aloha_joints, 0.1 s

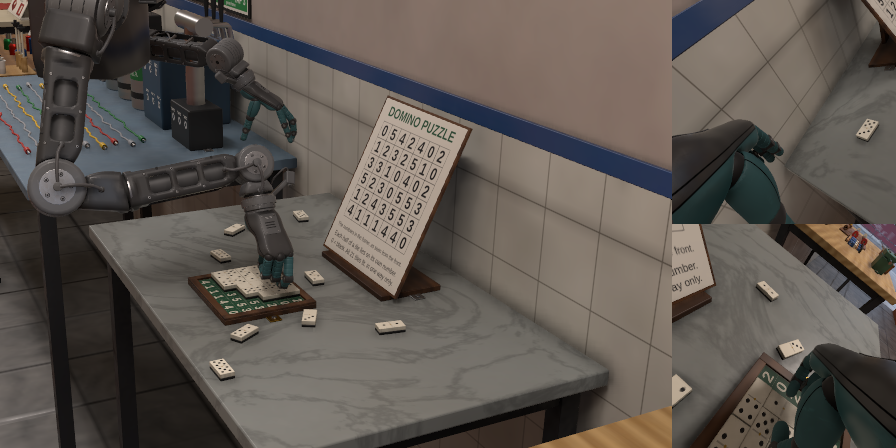R joints -10 25 -17 115 -4 -93 80, 385 -283 40, -12 18 -98, 52 -82 -22, 19, tips 17 24 107, 17 71 108, 7 44 69, -10 40 63. L joints -58 42 24 144 26 -53 26, 295 352 155, 0 0 -100, -100 0 0, 96, tips 15 12 123, 21 -106 124, 4 -106 125, -13 -107 122. Torso joints 426. Camera 586 -1941 755, -5 94 -34, 100 6 2
[-1.008, 0.725, 0.417, 2.510, 0.458, -0.925, 0.462, 1.00, 0.015, 0.012, 0.123, 0.021, -0.106, 0.124, 0.004, -0.106, 0.125, -0.013, -0.107, 0.122, -0.175, 0.439, -0.293, 2.008, -0.064, -1.629, 1.395, 0.20, 0.017, 0.024, 0.107, 0.017, 0.071, 0.108, 0.007, 0.044, 0.069, -0.010, 0.040, 0.063, 0.426]

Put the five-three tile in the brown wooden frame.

[-1.009, 0.725, 0.418, 2.509, 0.459, -0.925, 0.461, 1.00, 0.015, 0.012, 0.123, 0.021, -0.106, 0.124, 0.004, -0.106, 0.125, -0.013, -0.107, 0.122, -0.132, 0.425, -0.411, 2.029, -0.115, -1.646, 1.363, 0.19, 0.017, 0.024, 0.107, 0.016, 0.071, 0.108, 0.007, 0.044, 0.073, -0.010, 0.040, 0.066, 0.426]
